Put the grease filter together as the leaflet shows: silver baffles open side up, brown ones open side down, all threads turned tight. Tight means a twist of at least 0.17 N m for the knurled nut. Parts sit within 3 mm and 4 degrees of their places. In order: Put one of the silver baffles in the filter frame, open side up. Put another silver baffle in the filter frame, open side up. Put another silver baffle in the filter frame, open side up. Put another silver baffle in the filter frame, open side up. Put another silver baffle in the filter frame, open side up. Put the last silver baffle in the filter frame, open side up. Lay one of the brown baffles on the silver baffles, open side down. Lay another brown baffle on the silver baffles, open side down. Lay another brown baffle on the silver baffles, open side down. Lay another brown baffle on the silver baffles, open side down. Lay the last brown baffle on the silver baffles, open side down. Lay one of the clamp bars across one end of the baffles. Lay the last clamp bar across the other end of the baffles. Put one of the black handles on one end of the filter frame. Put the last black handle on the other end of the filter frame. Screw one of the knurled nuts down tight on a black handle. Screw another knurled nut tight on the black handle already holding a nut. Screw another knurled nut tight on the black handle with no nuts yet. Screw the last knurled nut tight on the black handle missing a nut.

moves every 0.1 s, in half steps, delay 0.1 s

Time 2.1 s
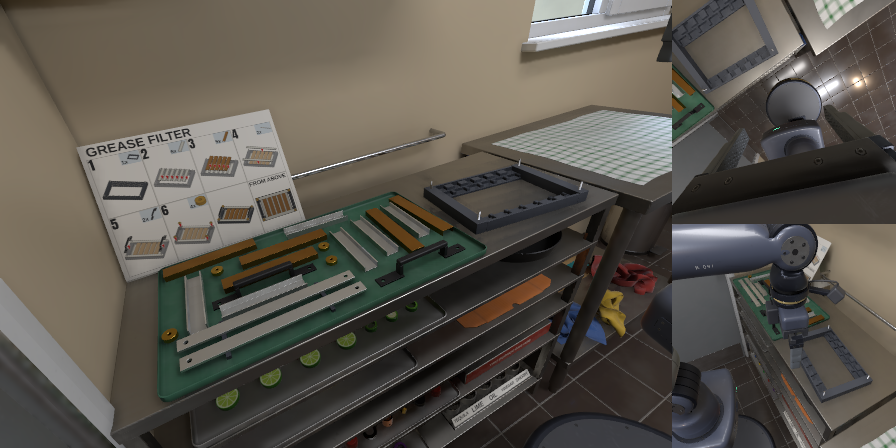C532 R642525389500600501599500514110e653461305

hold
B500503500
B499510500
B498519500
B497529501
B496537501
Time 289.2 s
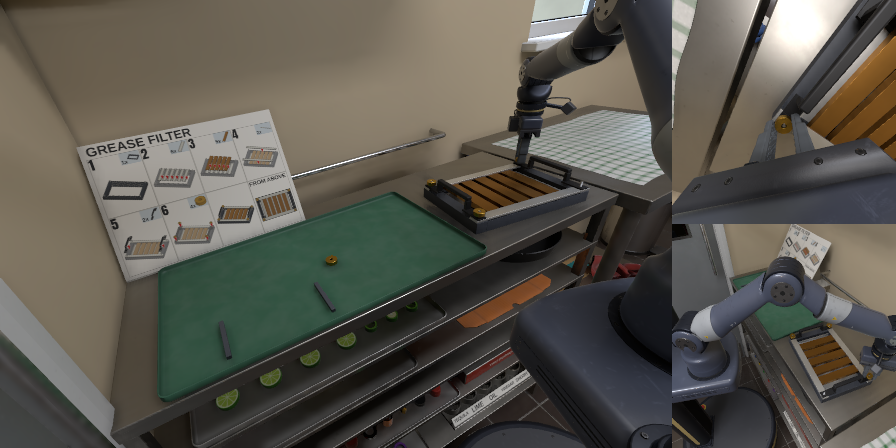C532 R623595464500600500457500410024e612502387

R501498499501562499505
R500500497500514500500
R499500499500456500500
R500498500500412500500
R500498497500392500500
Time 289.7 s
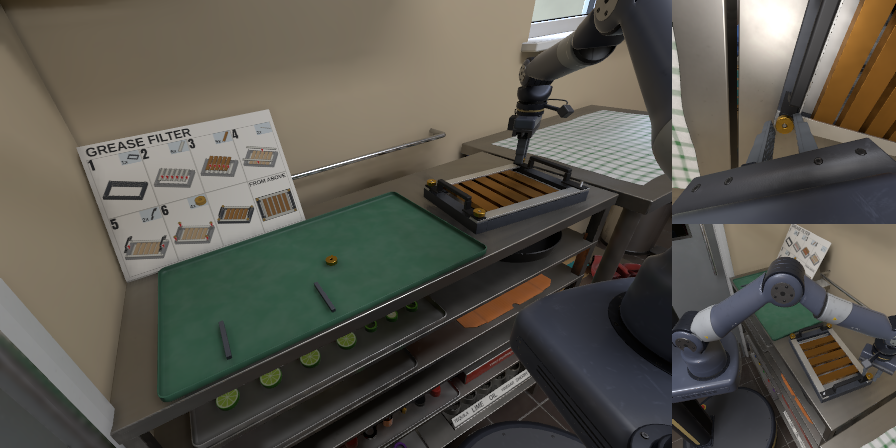C532 R624595464500600500445500416029e612502387

R501498496499390501500
R500498497499390501500
R501498499501390501500
R500500497501390501500
R500498497500390500500
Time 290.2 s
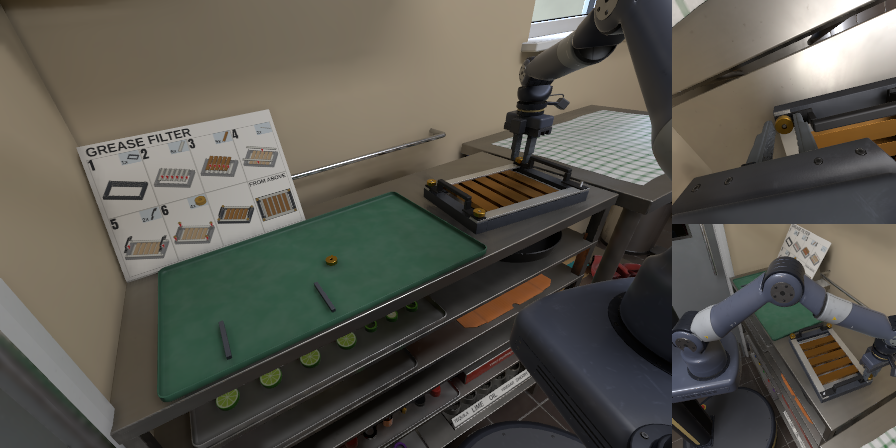C532 R624595464500600500545500410029e612502387

R500498500500390500500
R500498500499390501500
R501498499499390501500
R500498497500390500500
R500498497500390500500
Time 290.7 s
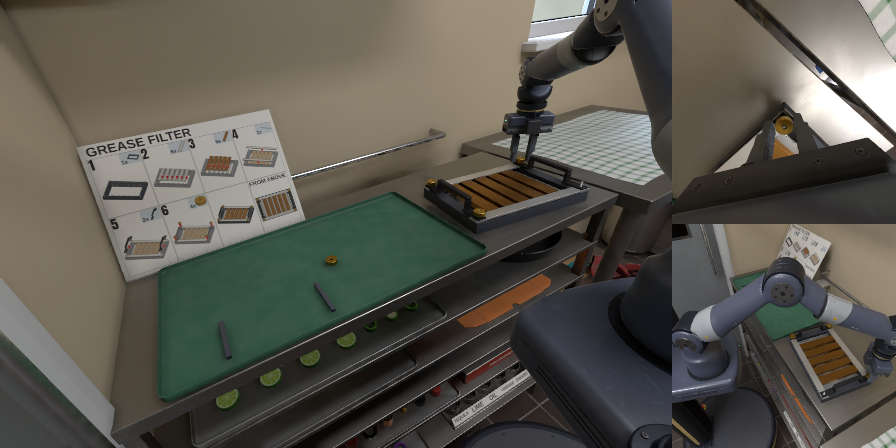C532 R624595464500600500600500494029e612502387

R500498497500392500500
R501500499499390501500
R500498497499390501500
R500498497501390501500
R500498497501390501500
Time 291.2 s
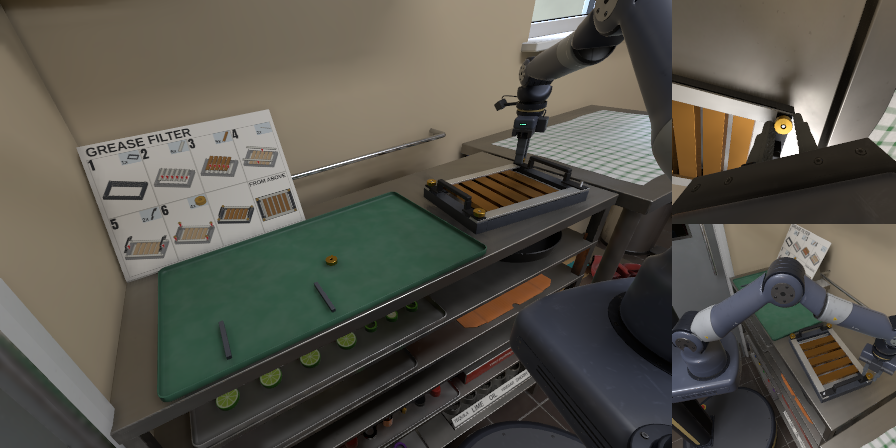C532 R624595464500600500556500583029e612502387

R501498499500390500500
R500498500500390500500
R499498499500392500500
R500500497500398500500
R501500499500438500500
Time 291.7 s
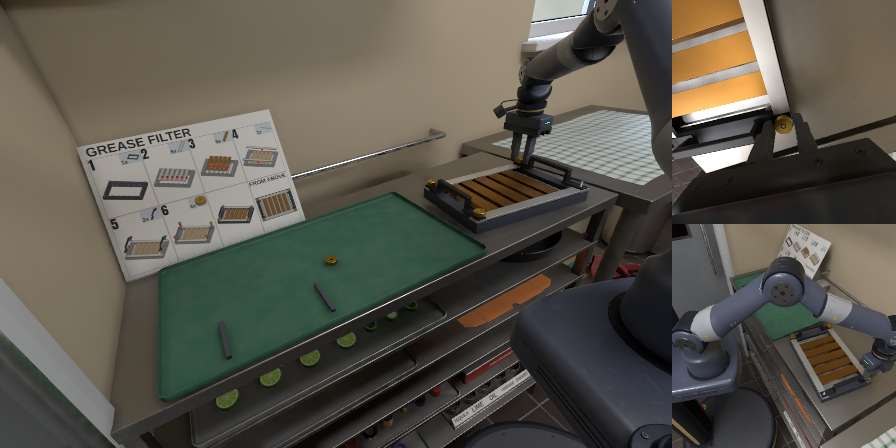C532 R623595464500600500457500590029e612502387

R501498499500476500500
hold
R500498497500500500483
hold
hold
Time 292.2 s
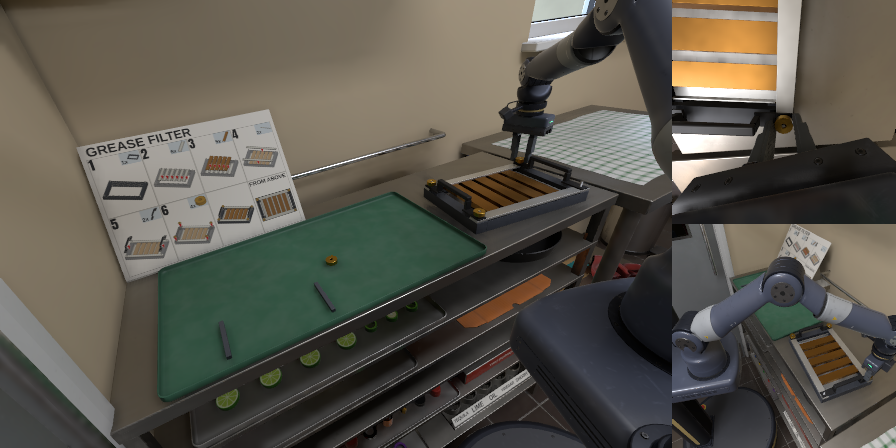C532 R624595464501600500440501580024e612502387

hold
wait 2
R501498499500544500500
R501498499500588500500
R500498500500604500500
R500498500501604499500
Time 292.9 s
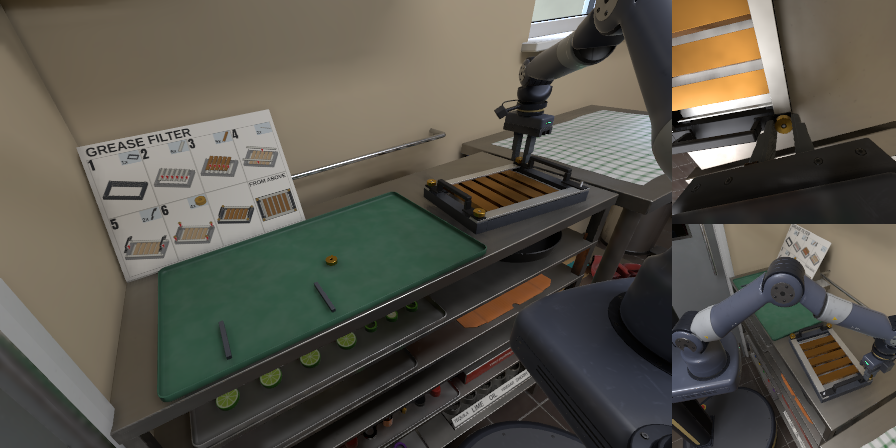C532 R624595464500600500469500595023e612502387

R500498500501602499500
R500498500501604499500
R500498500501602499500
R500498500501602499500
R500498500501602499500
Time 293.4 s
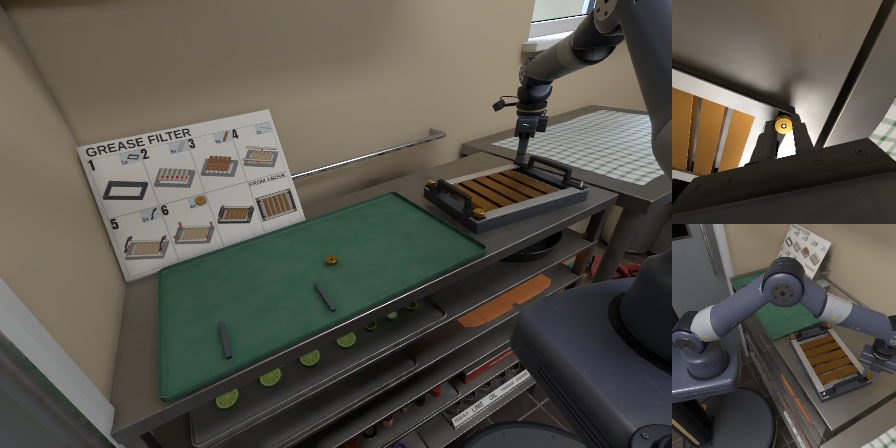C532 R624595464500600500563500578023e612502387

R500498500501602499500
R500498500501602499500
R500498500501604499500
R500498500501600499500
R500498500501602499500
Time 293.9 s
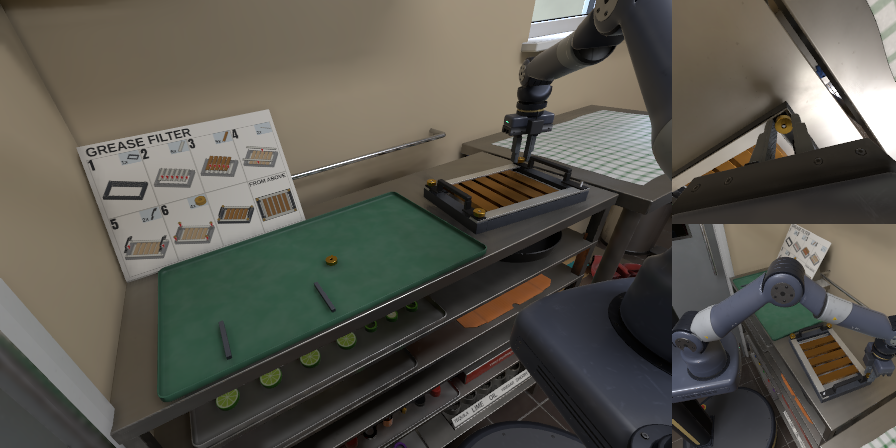C532 R624595464500600499600500492023e612502387

R500498500501602499500
R500498500501604499500
R501500499501604499500
R501500499501602499500
R501498499501604499500
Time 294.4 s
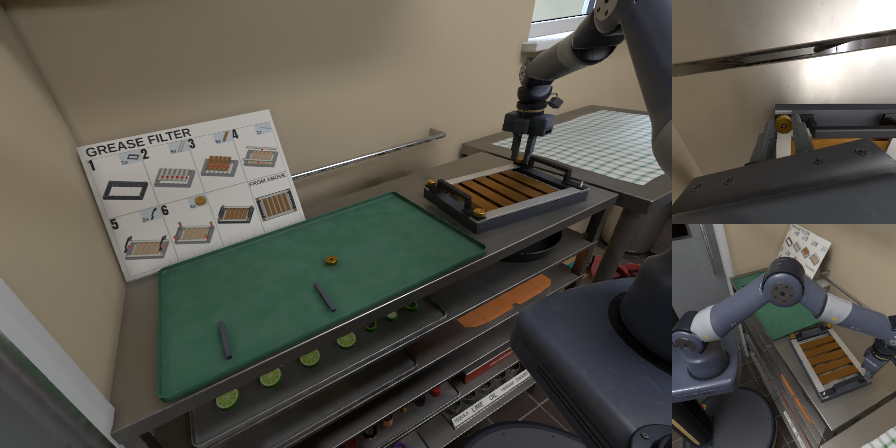C532 R623595464500600500549500413023e612502387

R501498499501602499500
R501498499500602500500
R501498499500604500500
R501500499501604499500
R501500499500602497500
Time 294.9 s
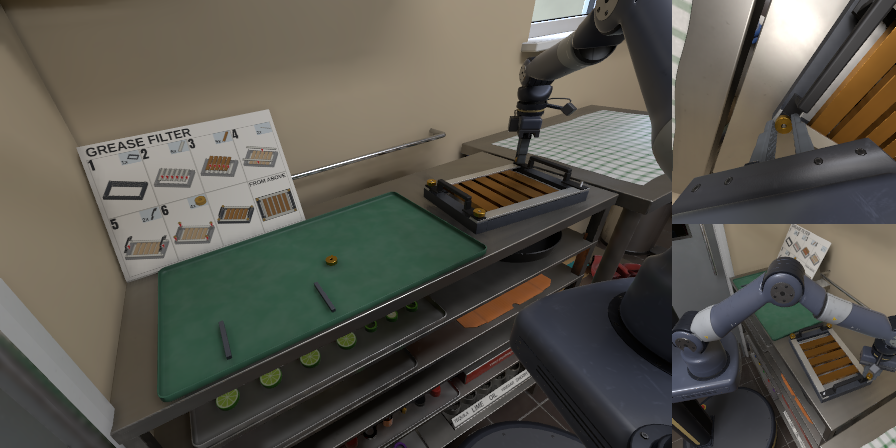C532 R623595464500600500445500416023e612502387

R501498499500602497500
R501498499501596499500
R501498499501562499500
R501498499500522500500
hold
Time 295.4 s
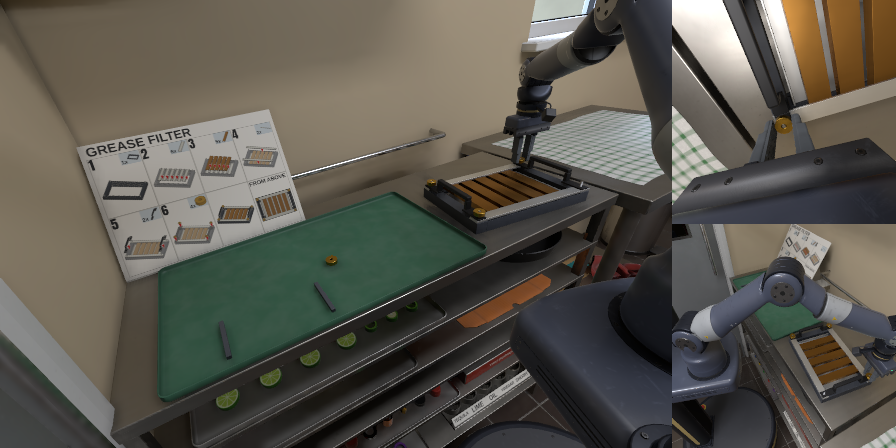C532 R624595464500600500403500475024e612502387

hold
R501498499500500500510
R501498499500500500505
hold
hold
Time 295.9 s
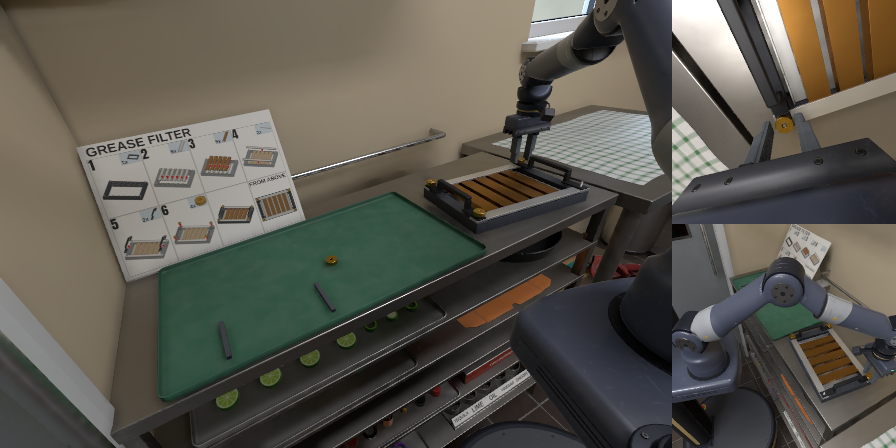C532 R624595464500600500403500476033e612502387

hold
hold
R496478496500498500500
R488458492500492500500
R462454476501470501500
R436462457501446501500
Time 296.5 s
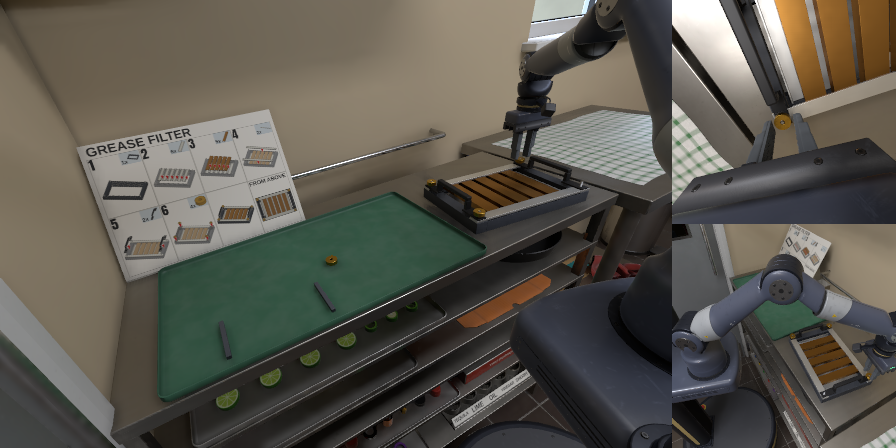C532 R623591463500600500403500474029e611500386

R420478448500434500500
R415492445500428500504
R410498444500426500500
R412498442500428500500
R410498441499426501500
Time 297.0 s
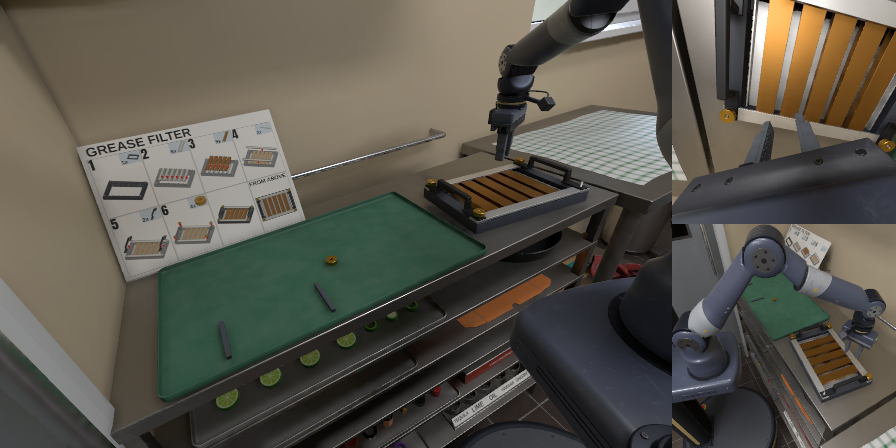C532 R601586450501600501436501423033e600486375

R413498444499428501500
R410498441499426501500
R412498442500426500500
R412498442500424500500
R413498444499426501500
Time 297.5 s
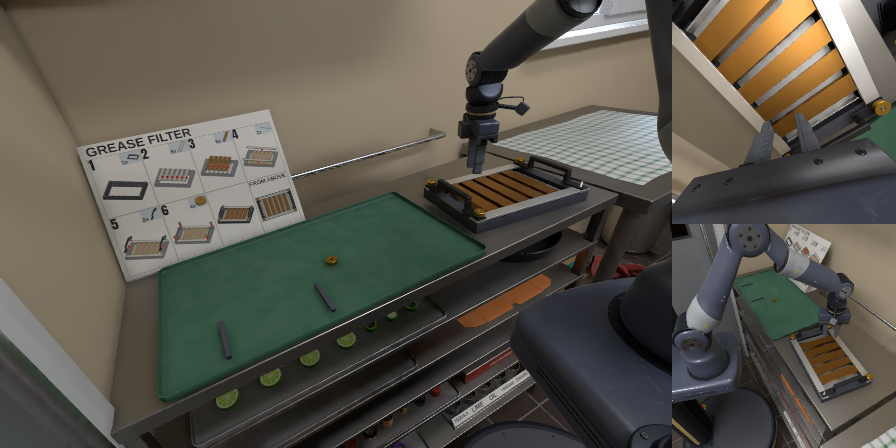C532 R576586434501600501503501400033e589479365

R413498444499428501500
R412498442499428501500
R410498444499426501500
R412500445499426501500
R415500445499428501500
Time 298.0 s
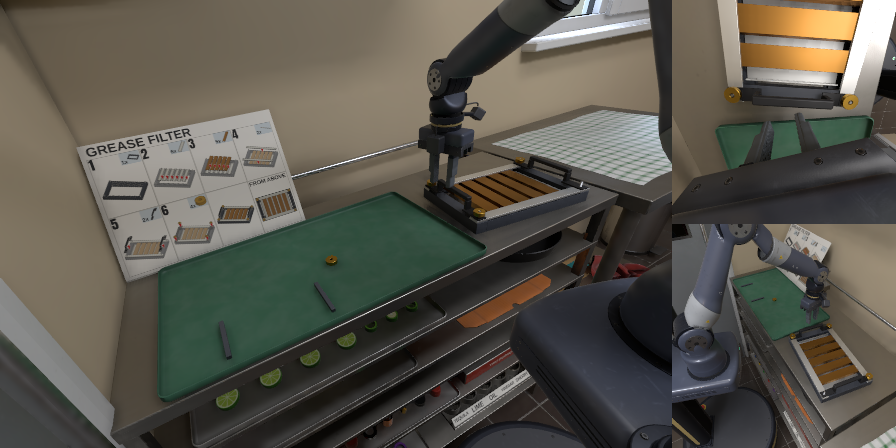C532 R551586419500600501567500426033e579475357

R413498444499426501500
R412498442500426500500
R410498444501426501500
R413498444499426501500
R415498445499428501500
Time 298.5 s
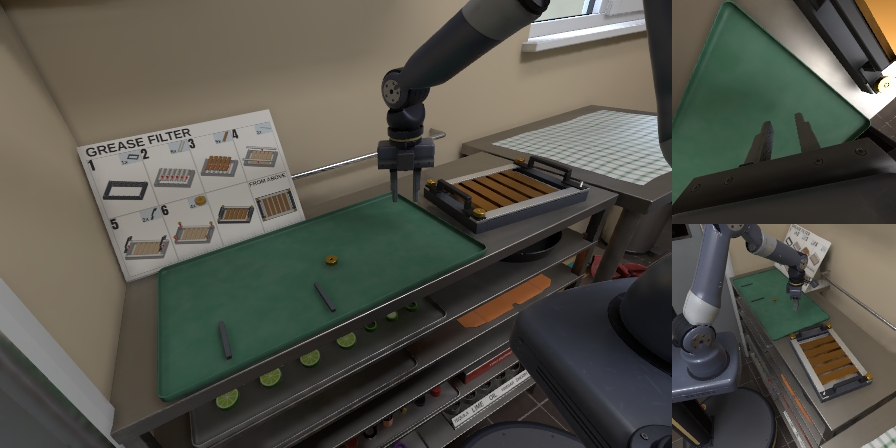C532 R526586403500600501599500488033e568475351

R413500446499428501500
R415500445499428501500
R413498444499426501500
R413500444499426501500
R420508450499434501500
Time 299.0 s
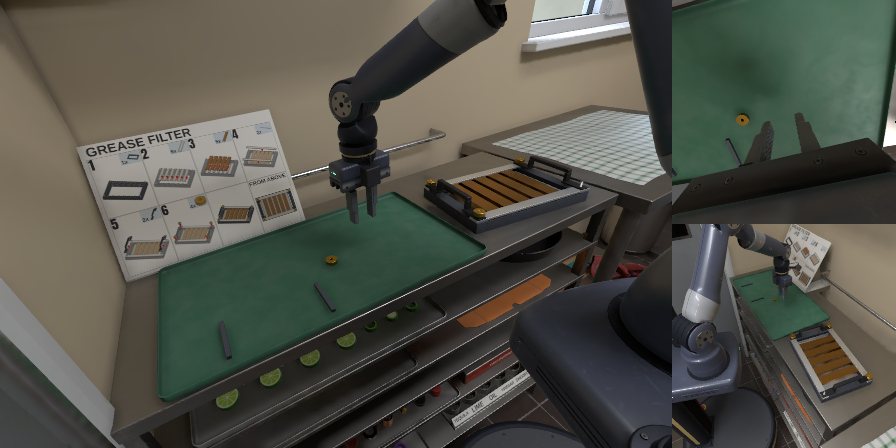C532 R501586388500600500583500556033e556479345

R428518454499440501500
R455530472500462503500
R480536487501482501500
R494524495500494500500
R500508497
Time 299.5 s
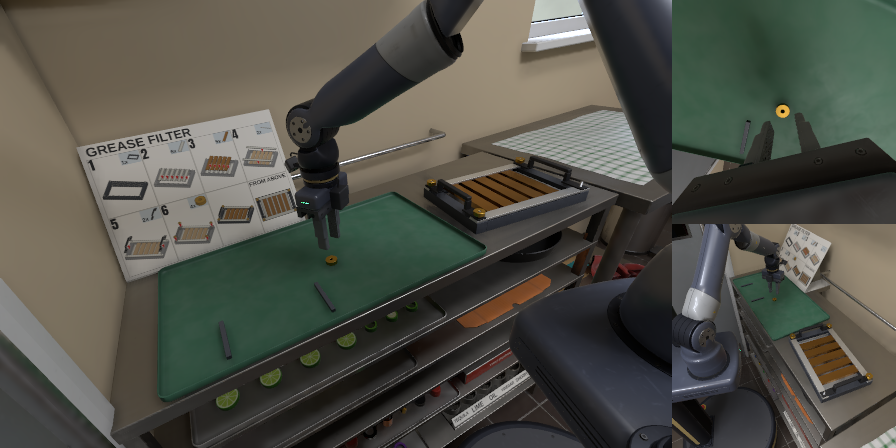C532 R485592378500600500550500587033e546485343

hold
hold
hold
hold
R504498501
hold
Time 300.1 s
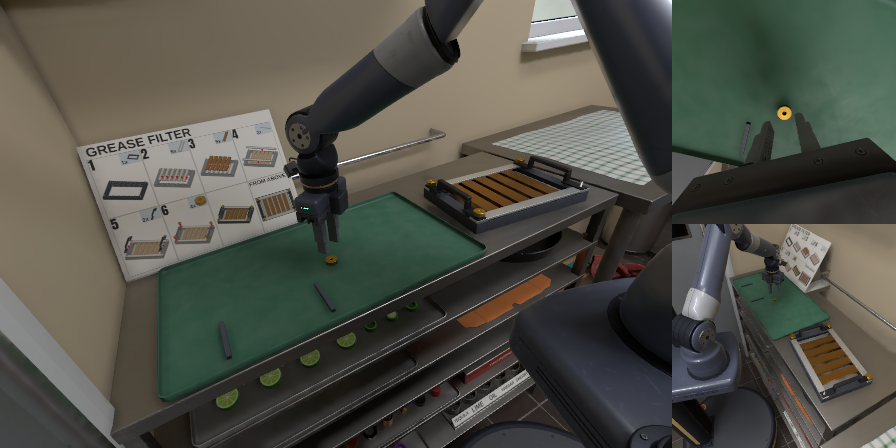C532 R485593378500600500549500587033e545486343

hold
hold
R503512500
R503524500
R501532499
R501536499
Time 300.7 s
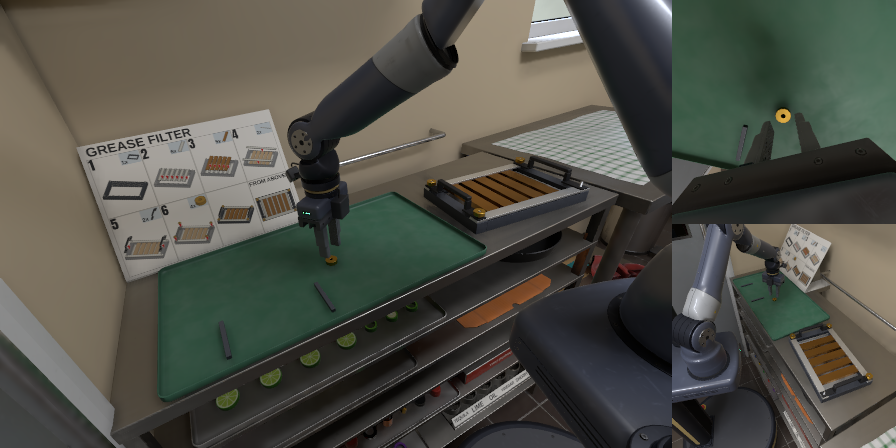C532 R485597378500600500549500587033e544487344

R501532499
R503522500
R503512500
hold
hold
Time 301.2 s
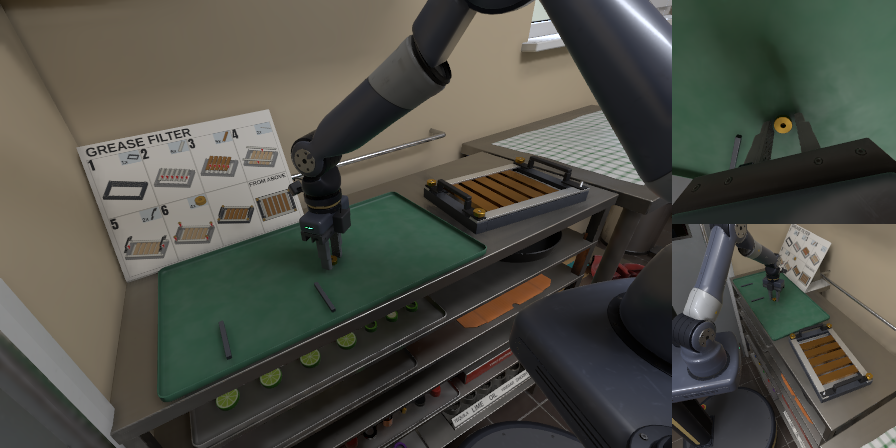C532 R485604378500600500549500587033e542490346

R501498499501498501479
hold
R501498499500500500500
hold
hold
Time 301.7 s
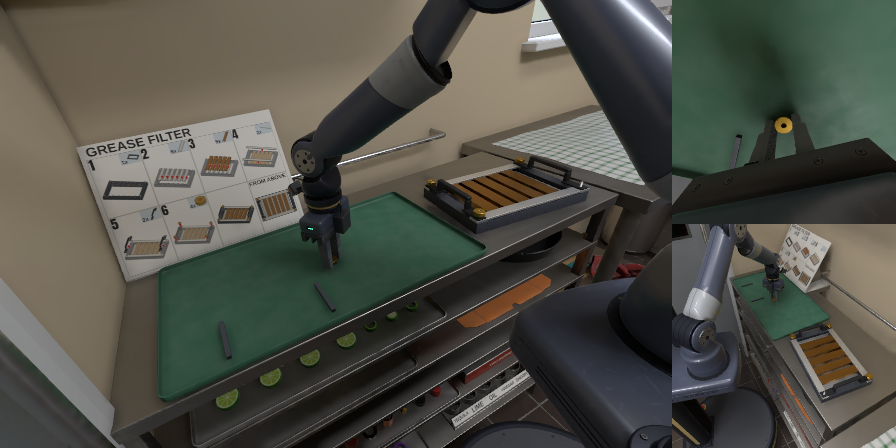C532 R485604378499600500549500587024e542490345

hold
R504478501
R511456502500498500500
R533436506500492500500
R554430512500486500500
R577442520500480500500
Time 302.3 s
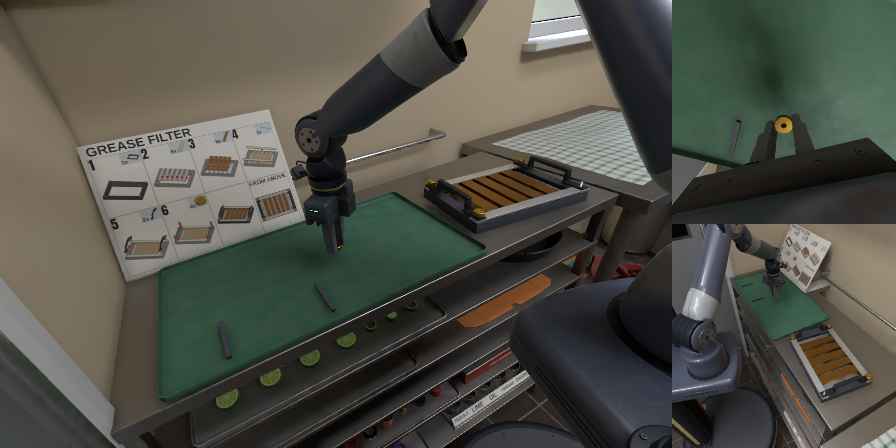C532 R490593379499600501545500589024e546485344

R591464522499476499500
R600480525499474499500
R601492526500474500500
R600498528500476500500
R603498528501474499500
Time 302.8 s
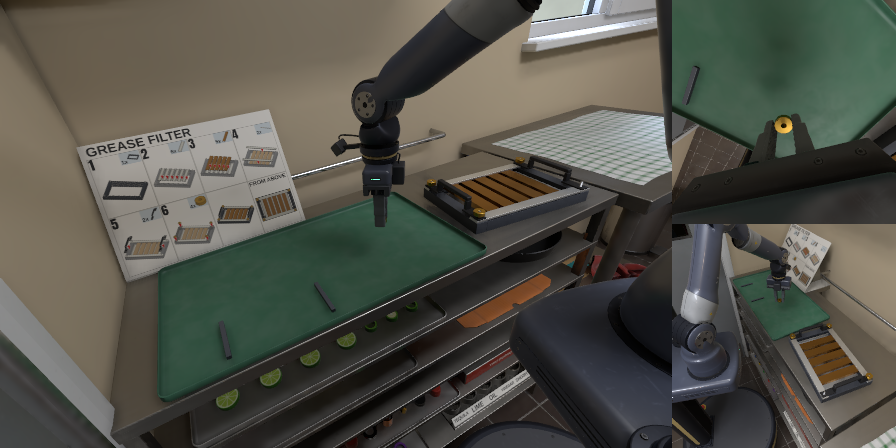C532 R515586386499600500523500597024e563474343

R601498526501474499500
R603498525500474497500
R604500526499474499500
R603500528500474500500
R603498528501474499500
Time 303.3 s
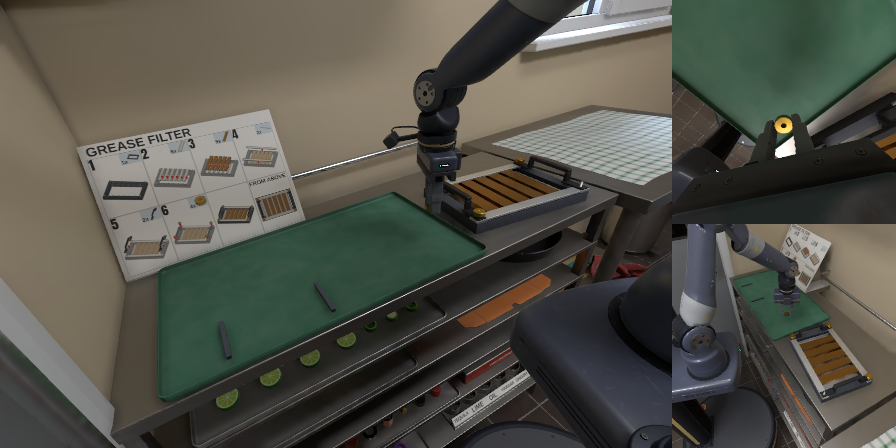C532 R546586395499600500496500600024e579469344

R599498526501474499500
R599498526500474500500
R601500526500474500500
R603500528501474499500
R603498528501472499500
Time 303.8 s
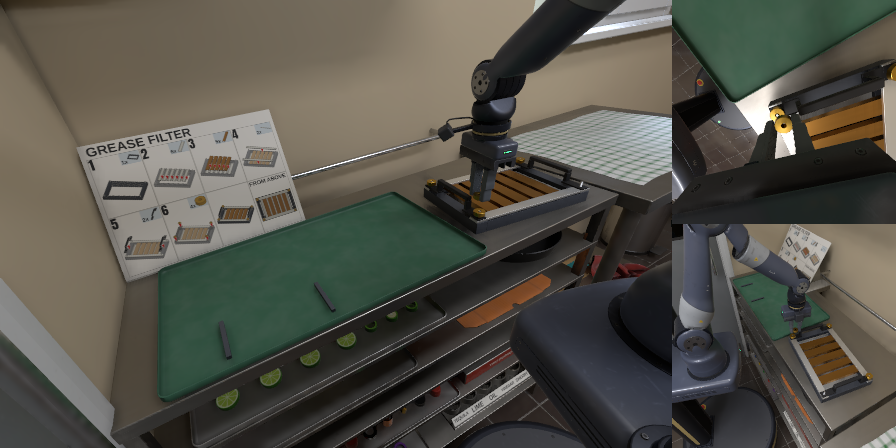C532 R571587401499600500474500597024e588467345

R601498529501472499500
R600500528501474499500
R600500528501474499500
R600500528501474499500
R599498529500474500500
